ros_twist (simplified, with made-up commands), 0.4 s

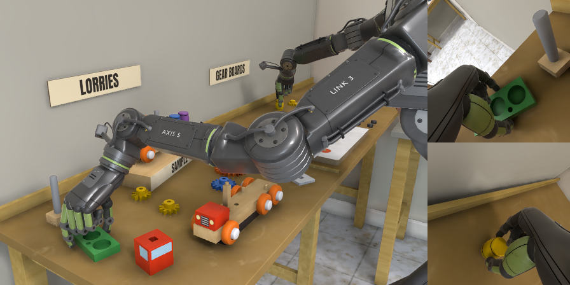R 445 -719 834, 0 0 -100, 31 -95 0, 22, tips 15 21 124, 15 73 125, 6 44 74, -10 40 66, -22 39 60. L 602 400 817, 0 0 -100, -47 -88 0, 36, tips 15 -13 125, 15 -84 126, 6 -43 74, -10 -40 66, -21 -39 60. Base. Camera 154 951 1244, 31 -89 -34, -94 -33 1

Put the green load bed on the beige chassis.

right_twist: {linear: {x: 0.000, y: 0.000, z: 0.000}, angular: {x: 0.00, y: 0.00, z: 0.00}}
right_gripper: {position: 0.017}
right_thumb: {thumb_x: 0.000, thumb_y: 0.003, thumb_z: 0.000}
right_index: {index_x: -0.002, index_y: 0.001, index_z: 0.000}
right_middle: {middle_x: 0.000, middle_y: 0.000, middle_z: 0.000}
right_ring: {ring_x: 0.000, ring_y: 0.000, ring_z: 0.000}
right_little: {little_x: 0.000, little_y: 0.000, little_z: 0.000}
left_twist: {linear: {x: 0.000, y: 0.000, z: 0.000}, angular: {x: 0.00, y: 0.00, z: 0.00}}
left_gripper: {position: 0.031}
left_thumb: {thumb_x: 0.000, thumb_y: -0.003, thumb_z: 0.000}
left_index: {index_x: 0.000, index_y: 0.006, index_z: 0.000}
left_middle: {middle_x: 0.000, middle_y: 0.000, middle_z: 0.000}
left_ring: {ring_x: 0.000, ring_y: 0.000, ring_z: 0.000}
left_little: {little_x: 0.000, little_y: 0.000, little_z: 0.000}
cmd_vel: {linear: {x: 0.000, y: 0.000}, angular: {z: 0.000}}
